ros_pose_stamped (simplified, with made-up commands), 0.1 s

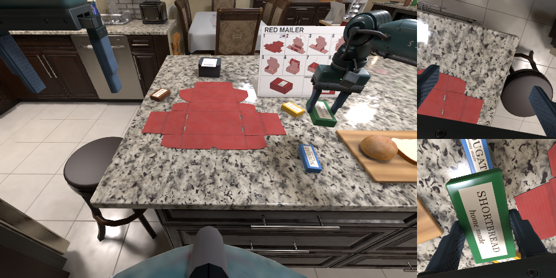R 555 -334 1054, 5 0 -100, 19 98 1, 53. L 364 202 1228, 0 0 -100, 0 100 0, 110. Base. Head 0 43. Camera 112 0 1348, 73 0 -68, 0 -100 0
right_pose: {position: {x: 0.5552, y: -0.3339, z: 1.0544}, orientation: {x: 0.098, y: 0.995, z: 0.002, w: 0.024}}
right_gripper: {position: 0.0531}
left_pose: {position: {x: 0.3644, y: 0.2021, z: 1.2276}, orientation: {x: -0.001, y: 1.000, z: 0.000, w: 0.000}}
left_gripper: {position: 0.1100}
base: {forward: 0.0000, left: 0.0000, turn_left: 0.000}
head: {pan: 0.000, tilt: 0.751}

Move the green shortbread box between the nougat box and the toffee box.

right_pose: {position: {x: 0.5809, y: -0.3654, z: 1.0294}, orientation: {x: 0.118, y: 0.993, z: -0.001, w: 0.022}}
right_gripper: {position: 0.0433}
left_pose: {position: {x: 0.3645, y: 0.2025, z: 1.2274}, orientation: {x: -0.001, y: 1.000, z: 0.000, w: 0.000}}
